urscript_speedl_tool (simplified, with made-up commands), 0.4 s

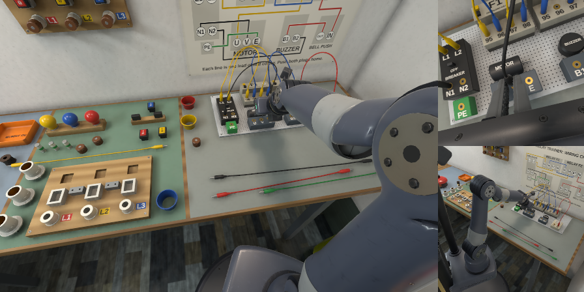R 155 460 511, -7 77 63, 100 0 10, 10. Base. Head 20 52. Camera 545, 0 79 61, 100 0 0

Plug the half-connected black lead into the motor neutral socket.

speedl(in_tool([-0.011, -0.002, 0.017, -0.01, 0.01, 0.00]), a=5)
rq_move(255)
set_base([0.000, 0.000, 0.000])
set_head([0.00, 0.00])
